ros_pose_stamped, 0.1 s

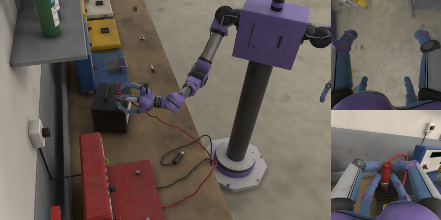R 716 -598 244, 21 -98 -2, -76 -15 -63, 36, tips 0 -29 178, 29 5 177, 3 27 176, -28 -4 177. L 474 416 384, 55 20 -81, 10 -98 -18, 195, tips 0 110 179, 110 0 179, 0 -110 179, -110 0 179. Camera 1775 34 1355, -67 -24 -70, -37 93 3
right_pose: {position: {x: 0.7161, y: -0.5977, z: 0.2440}, orientation: {x: 0.371, y: -0.609, z: 0.662, w: 0.232}}
right_gripper: {position: 0.0365}
right_thumb: {thumb_x: 0.0000, thumb_y: -0.0291, thumb_z: 0.1778}
right_index: {index_x: 0.0288, index_y: 0.0046, index_z: 0.1773}
right_middle: {middle_x: 0.0027, middle_y: 0.0269, middle_z: 0.1765}
right_ring: {ring_x: -0.0278, ring_y: -0.0036, ring_z: 0.1771}
left_pose: {position: {x: 0.4744, y: 0.4164, z: 0.3845}, orientation: {x: -0.951, y: -0.021, z: -0.292, w: 0.099}}
left_gripper: {position: 0.1954}
left_thumb: {thumb_x: 0.0000, thumb_y: 0.1098, thumb_z: 0.1788}
left_index: {index_x: 0.1099, index_y: 0.0000, index_z: 0.1788}
left_middle: {middle_x: 0.0000, middle_y: -0.1099, middle_z: 0.1788}
left_ring: {ring_x: -0.1099, ring_y: 0.0000, ring_z: 0.1788}

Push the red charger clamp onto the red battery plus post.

right_pose: {position: {x: 0.7165, y: -0.5985, z: 0.2430}, orientation: {x: 0.371, y: -0.609, z: 0.662, w: 0.231}}
right_gripper: {position: 0.0599}
right_thumb: {thumb_x: 0.0000, thumb_y: -0.0389, thumb_z: 0.1788}
right_index: {index_x: 0.0405, index_y: 0.0006, index_z: 0.1793}
right_middle: {middle_x: -0.0006, middle_y: 0.0411, middle_z: 0.1796}
right_ring: {ring_x: -0.0399, ring_y: -0.0002, ring_z: 0.1791}
left_pose: {position: {x: 0.4744, y: 0.4164, z: 0.3844}, orientation: {x: -0.951, y: -0.021, z: -0.292, w: 0.099}}
